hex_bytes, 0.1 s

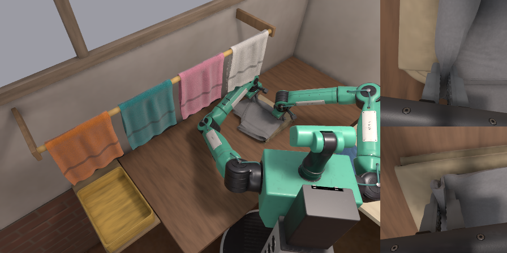R 481 1191 1069, 22 94 25, -73 33 -60, 8. L 355 1193 1224, 29 94 16, -74 32 -59, 10. Base. Camera 1258, -3 76 65, 100 4 0

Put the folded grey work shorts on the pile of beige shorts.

8027BA81C79A7F67FCF457FF7C381A7A7808801F44800800800
